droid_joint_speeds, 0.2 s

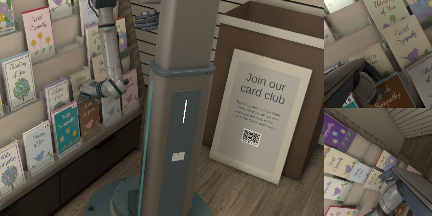R joints 106 17 6 133 -76 86 53, 343 -22 787, 7 99 -14, 87 -13 -48, 93, tips 15 -10 122, 21 103 119, 4 105 123, -13 105 119, -28 101 98. L joints 48 -10 1 72 -3 105 -11, 318 186 456, 47 3 -88, -73 -55 -40, 21, tips 15 -30 122, 24 -65 123, 6 -65 123, -9 -32 78, -19 -32 70. Torso joints 758. Camera -1293 626 1307, 80 -39 -46, -38 -92 10

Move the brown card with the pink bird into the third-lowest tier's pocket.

[0.00, 0.00, 0.00, 0.00, 0.00, 0.00, 0.00, 0.00, 0.000, 0.000, 0.000, 0.000, 0.000, 0.000, 0.000, 0.000, 0.000, 0.000, 0.000, 0.000, 0.000, 0.000, 0.000, 0.20, 0.06, 0.12, 0.35, -0.08, -0.18, 0.20, 0.77, 0.000, 0.000, 0.000, 0.000, 0.000, 0.000, 0.000, 0.000, 0.000, 0.000, 0.000, 0.000, 0.000, 0.000, 0.000, 0.000]
